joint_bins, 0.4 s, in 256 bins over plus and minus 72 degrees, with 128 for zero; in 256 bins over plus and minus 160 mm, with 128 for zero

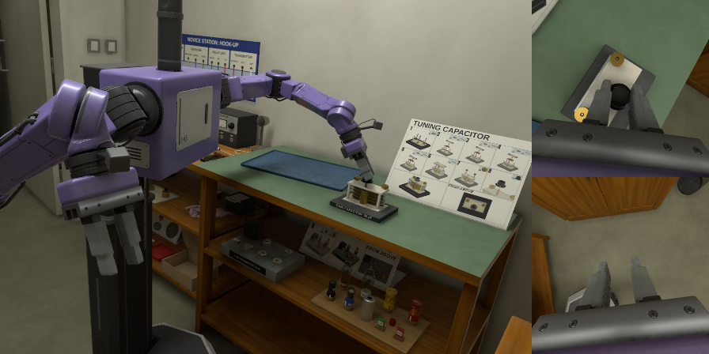R joints -49 47 -100 130 32 124 -30, 303 -551 200, 39 -14 -91, -33 -95 1, 31. L joints 104 69 69 110 49 67 31, 585 315 126, 55 0 -84, 0 -100 0, 27. Torso joints 752. Base. Camera 622 -971 511, -27 91 -32, 95 31 9

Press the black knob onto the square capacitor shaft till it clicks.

128 128 128 128 128 128 128 83 127 128 128 128 128 127 129 0 128 128 128 128
